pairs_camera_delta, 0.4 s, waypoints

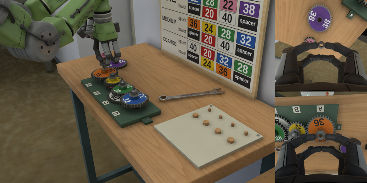R -102 -98 1032, 7 88 47, -47 -39 79, 20, tips 19 -19 131, 18 17 131, -18 6 130, -18 -6 130. L -164 -215 1194, 7 88 47, -59 42 -69, 13, tips 19 15 131, 18 -14 130, -18 -6 130, -18 6 129. Base. Camera 466, -7 -88 -47

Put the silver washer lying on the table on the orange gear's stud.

R: position x=+0 y=+3 z=+2 rotation rx=-1.2 ry=+0.0 rz=+0.1 grip=-15 thumb thumb_x=+0 thumb_y=+4 thumb_z=-2 index index_x=+0 index_y=-6 index_z=-2 middle middle_x=+0 middle_y=-4 middle_z=-2 ring ring_x=+0 ring_y=+4 ring_z=-2 | L: position x=+0 y=+0 z=+0 grip=-13 thumb thumb_x=+0 thumb_y=-3 thumb_z=-1 index index_x=+0 index_y=+6 index_z=-3 middle middle_x=+0 middle_y=+4 middle_z=-2 ring ring_x=+0 ring_y=-4 ring_z=-2 | base forward=+0 left=+0 turn_left=+0.0
